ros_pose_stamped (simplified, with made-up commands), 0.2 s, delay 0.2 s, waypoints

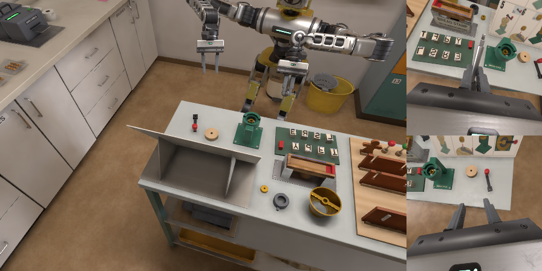R 549 -175 1077, 50 28 -82, 50 -87 0, 42. L 494 145 1045, 67 17 -72, 24 -97 -1, 11. Base. Camera 1313 236 1713, -54 -32 -78, -49 87 -2
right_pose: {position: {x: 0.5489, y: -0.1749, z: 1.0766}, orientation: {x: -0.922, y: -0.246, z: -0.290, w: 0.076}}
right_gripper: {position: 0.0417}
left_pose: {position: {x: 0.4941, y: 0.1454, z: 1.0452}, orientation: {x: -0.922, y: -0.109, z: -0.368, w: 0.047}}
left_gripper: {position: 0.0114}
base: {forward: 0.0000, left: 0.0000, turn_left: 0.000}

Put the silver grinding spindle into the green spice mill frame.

right_pose: {position: {x: 0.5490, y: -0.1750, z: 1.0759}, orientation: {x: -0.922, y: -0.246, z: -0.289, w: 0.076}}
left_pose: {position: {x: 0.5802, y: 0.0926, z: 1.0834}, orientation: {x: -0.799, y: -0.101, z: -0.588, w: 0.076}}
left_gripper: {position: 0.0000}
base: {forward: 0.0002, left: -0.0001, turn_left: 0.000}
